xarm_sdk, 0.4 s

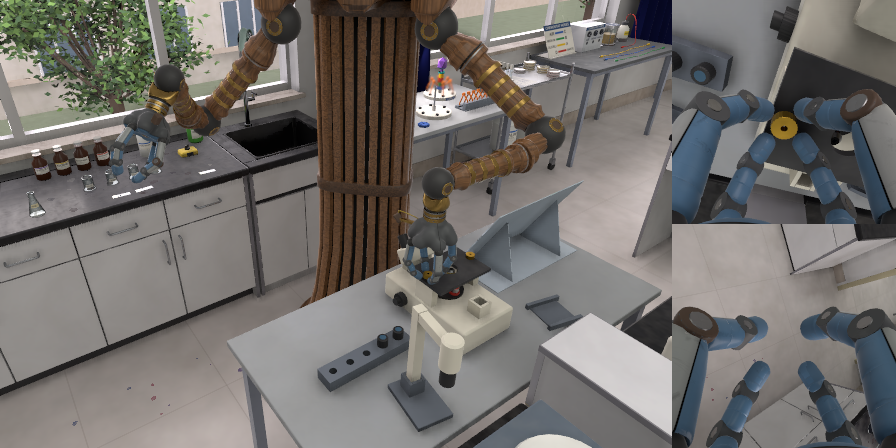R 622 -519 469, 67 -21 -71, -20 -98 10, 50, tips 0 -35 179, 35 0 179, 0 35 179, -35 0 179. L 526 292 184, 0 -1 -100, -93 -37 0, 34, tips 0 27 179, 27 0 179, 0 -27 178, -27 0 179. Base. Camera 1736 310 1073, -83 -19 -52, -22 98 -2
right.set_servo_cartesian([622.2, -519.3, 468.8, 171.7, -44.4, -5.5])
right.set_gripper_position(219)
right.move_thumb(0.0, -34.9, 178.9)
right.move_index(35.0, 0.0, 178.5)
right.move_middle(0.0, 35.1, 178.5)
right.move_ring(-34.8, 0.0, 178.6)
left.set_servo_cartesian([525.6, 292.4, 184.2, 180.0, -0.4, -68.6])
left.set_gripper_position(149)
left.move_thumb(0.0, 27.0, 178.9)
left.move_index(26.6, -0.2, 178.6)
left.move_middle(0.0, -26.8, 178.4)
left.move_ring(-26.9, -0.4, 179.0)
base.move(0.0, 0.0, 0.0)

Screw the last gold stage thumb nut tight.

right.set_servo_cartesian([622.4, -519.4, 468.7, 171.7, -44.3, -5.6])
right.set_gripper_position(217)
right.move_index(35.2, 0.0, 178.5)
right.move_ring(-34.4, 0.0, 179.4)
left.set_servo_cartesian([525.3, 291.8, 183.5, 180.2, -0.4, -23.6])
left.set_gripper_position(125)
left.move_thumb(0.0, 23.1, 178.9)
left.move_index(23.6, -0.2, 178.6)
left.move_middle(0.0, -23.8, 178.4)
left.move_ring(-22.8, -0.4, 179.0)
base.move(0.0, -0.1, 0.0)
